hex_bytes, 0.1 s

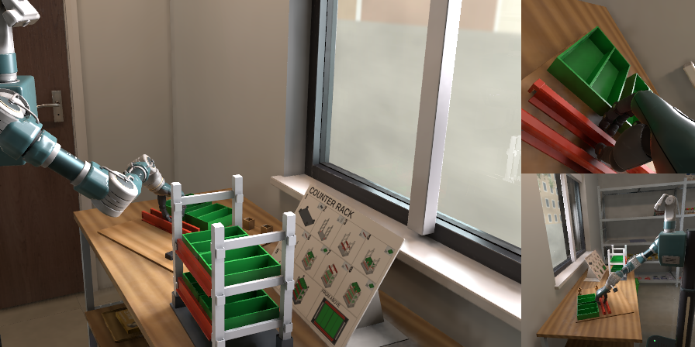R -287 740 1830, 12 98 -12, 69 0 72, 18, tips 15 31 125, 24 63 126, 6 63 125, -10 40 66, -22 39 59. Base. Camera 776, 1 30 95, 100 -2 0

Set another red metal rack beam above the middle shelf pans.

800800800800800800E1A8008218008007D98008007E6800800800800800800800800800800
